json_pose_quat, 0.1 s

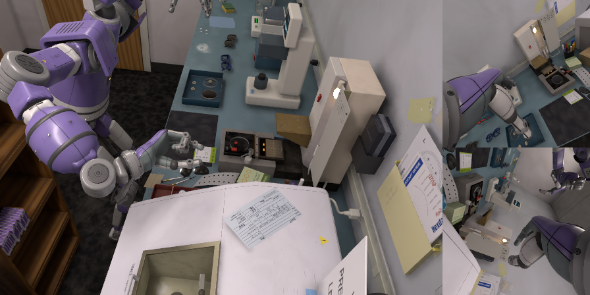R 451 -540 325, 100 5 -8, -4 99 14, 15, tips 15 26 125, 15 68 126, 6 44 74, -10 40 66. L 355 -16 443, 0 0 -100, -100 0 0, 96, tips 15 12 123, 21 -106 124, 4 -106 125, -13 -107 122. Camera 504 -1070 869, 0 72 -70, 99 8 8
{"right": {"position": [0.451, -0.540, 0.325], "rotation": [0.676, 0.033, 0.733, 0.064], "gripper": 0.015, "thumb": [0.015, 0.026, 0.125], "index": [0.015, 0.068, 0.126], "middle": [0.006, 0.044, 0.074], "ring": [-0.010, 0.040, 0.066]}, "left": {"position": [0.355, -0.016, 0.443], "rotation": [0.000, 0.707, -0.707, 0.000], "gripper": 0.096, "thumb": [0.015, 0.012, 0.123], "index": [0.021, -0.106, 0.124], "middle": [0.004, -0.106, 0.125], "ring": [-0.013, -0.107, 0.122]}}

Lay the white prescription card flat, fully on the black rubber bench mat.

{"right": {"position": [0.461, -0.565, 0.316], "rotation": [0.578, 0.210, 0.784, 0.083], "ring": [-0.010, 0.040, 0.065]}}
